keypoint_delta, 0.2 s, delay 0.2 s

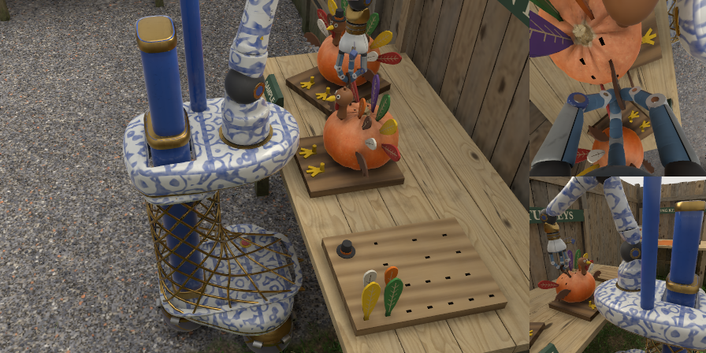R 266 965 1497, -3 99 -12, -78 5 62, 1, tips 0 -8 144, 9 7 145, -7 0 143. Base. Camera 1230, 0 68 73, 100 0 0

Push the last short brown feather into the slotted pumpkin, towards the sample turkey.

R503518488508500493491501507t500517489i476483481m521492485
